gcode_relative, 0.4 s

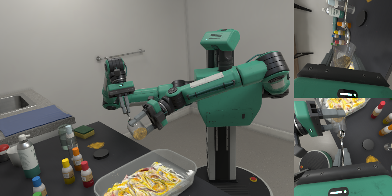R 415 -478 158, 46 24 -85, 46 -89 0, 7. L 530 -421 122, 56 -74 -37, -23 30 -93, 57. Camera 1289 -248 480, -94 -15 -29, -12 99 -10

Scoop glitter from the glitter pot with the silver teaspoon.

T1 G91 G1 X9.7 Y6.1 Z1.3 A-0.9 B1.4 C-0.2 S0.1
T2 G91 G1 X0.1 Y0.1 Z0.0 A0.0 B0.0 C0.0 S40.0
